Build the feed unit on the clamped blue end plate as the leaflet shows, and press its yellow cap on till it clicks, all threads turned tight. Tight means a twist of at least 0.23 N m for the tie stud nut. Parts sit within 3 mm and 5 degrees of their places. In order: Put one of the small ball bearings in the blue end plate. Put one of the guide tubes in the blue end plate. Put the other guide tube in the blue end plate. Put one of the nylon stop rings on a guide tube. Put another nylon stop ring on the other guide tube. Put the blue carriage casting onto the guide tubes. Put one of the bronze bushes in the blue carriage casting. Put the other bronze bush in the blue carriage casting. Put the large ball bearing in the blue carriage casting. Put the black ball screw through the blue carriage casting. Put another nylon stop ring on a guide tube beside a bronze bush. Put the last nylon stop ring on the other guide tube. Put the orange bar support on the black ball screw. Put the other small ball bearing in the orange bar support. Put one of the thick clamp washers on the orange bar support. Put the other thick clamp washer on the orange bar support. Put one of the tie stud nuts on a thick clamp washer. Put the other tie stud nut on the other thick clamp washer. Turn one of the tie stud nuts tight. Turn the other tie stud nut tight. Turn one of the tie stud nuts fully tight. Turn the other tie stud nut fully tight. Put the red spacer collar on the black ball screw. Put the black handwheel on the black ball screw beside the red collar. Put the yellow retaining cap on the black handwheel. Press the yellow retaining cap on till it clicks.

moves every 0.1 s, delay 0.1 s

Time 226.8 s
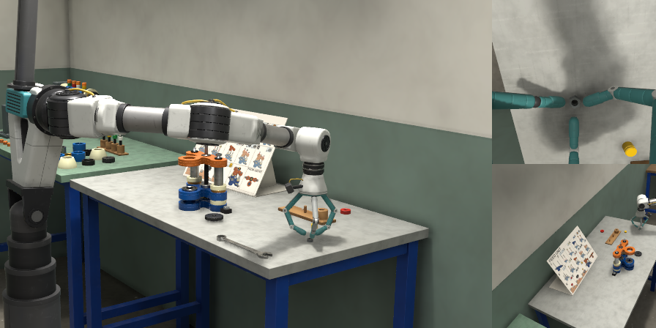C512 R549664753500600500493500600029t500479667i519511668m482510667e478569696

R498510501500480500500e502504506
R498508501500484500500
R498504500500490500500
R498501500
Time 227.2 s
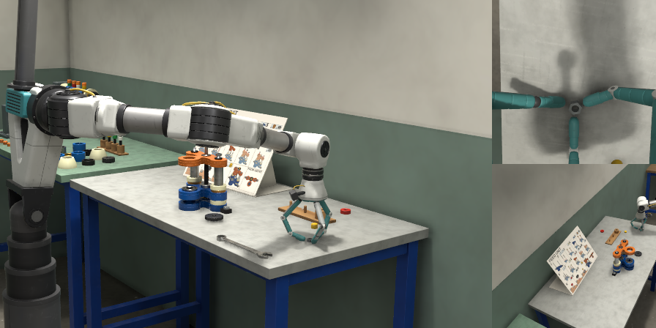C512 R549667753500600500470500596029t500479667i519511667m482510667e478571697

Rt500499501
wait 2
Rt500504501i495497500m505497500
Rt500510501i491494500m509495500
Rt500501500i498499499m503499499
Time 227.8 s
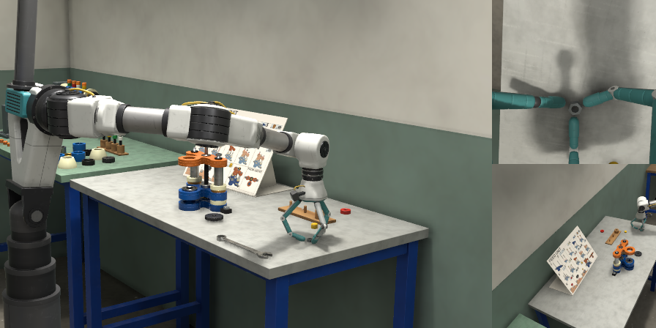C512 R549667753500600500468500595027t500480667i517510667m483510667e478571697

Rt500504498i495497497m505497497
R498498501
R497493502
R492483508t500502500i497498499
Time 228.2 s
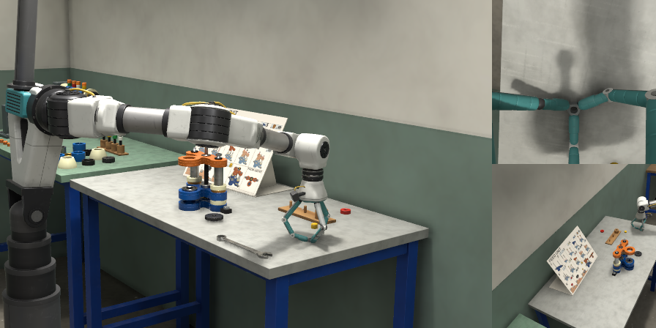C512 R549668753500600500468500595014t500486665i512507666m489506666e478571697

R485472518
R475465529
R467463540m503499499e501486504
R461465546499501500500e501485507
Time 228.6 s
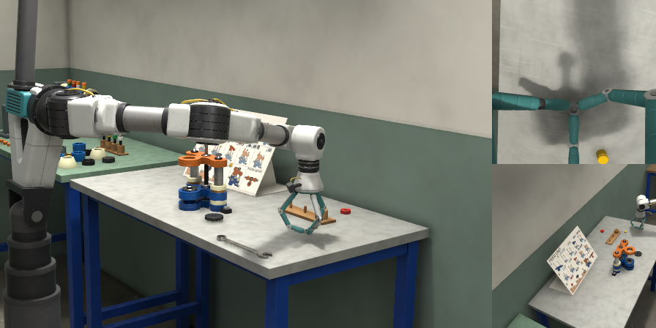C512 R546661757500600500468500595014t500486666i512507666m489506666e478568696

R458466549e503485512
R457468550e504487516
R457468550e505487520
R458468551e505486523
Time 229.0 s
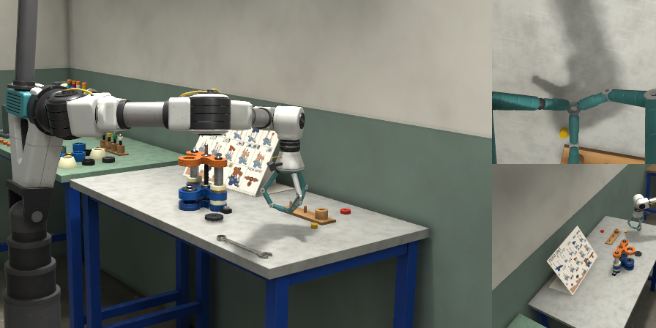C512 R533650773501600500469501595014t500486666i512507666m489506666e479563699

R458468550
R458468550500501500500
R457468550
R457468550e503484531
